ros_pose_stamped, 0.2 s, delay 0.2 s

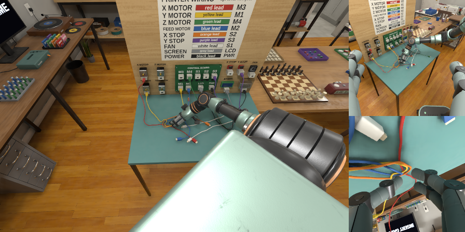R 482 -397 54, 47 49 -73, -42 86 30, 14, tips 0 -15 145, 12 15 146, -12 18 146. L 430 127 554, 0 -96 -29, -100 0 0, 126, tips 0 75 145, 12 -74 147, -12 -74 147. Base. Camera 107 -52 746, 45 -42 -78, -68 -73 0
right_pose: {position: {x: 0.4820, y: -0.3972, z: 0.0537}, orientation: {x: -0.162, y: 0.917, z: 0.215, w: 0.294}}
right_gripper: {position: 0.0141}
right_thumb: {thumb_x: 0.0000, thumb_y: -0.0149, thumb_z: 0.1449}
right_index: {index_x: 0.0115, index_y: 0.0146, index_z: 0.1464}
right_middle: {middle_x: -0.0115, middle_y: 0.0180, middle_z: 0.1462}
left_pose: {position: {x: 0.4296, y: 0.1270, z: 0.5542}, orientation: {x: 0.568, y: -0.567, z: 0.421, w: 0.422}}
left_gripper: {position: 0.1261}
left_thumb: {thumb_x: 0.0000, thumb_y: 0.0751, thumb_z: 0.1455}
left_index: {index_x: 0.0115, index_y: -0.0741, index_z: 0.1465}
left_middle: {middle_x: -0.0115, middle_y: -0.0741, middle_z: 0.1465}
base: {forward: 0.0000, left: 0.0000, turn_left: 0.000}

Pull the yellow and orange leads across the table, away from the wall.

right_pose: {position: {x: 0.4852, y: -0.3909, z: 0.0356}, orientation: {x: -0.255, y: 0.895, z: 0.245, w: 0.271}}
right_gripper: {position: 0.0148}
right_thumb: {thumb_x: 0.0000, thumb_y: -0.0164, thumb_z: 0.1453}
right_index: {index_x: 0.0115, index_y: 0.0151, index_z: 0.1471}
right_middle: {middle_x: -0.0115, middle_y: 0.0157, middle_z: 0.1467}
left_pose: {position: {x: 0.4305, y: 0.1270, z: 0.5538}, orientation: {x: 0.569, y: -0.567, z: 0.420, w: 0.423}}
base: {forward: 0.0000, left: -0.0001, turn_left: 0.000}
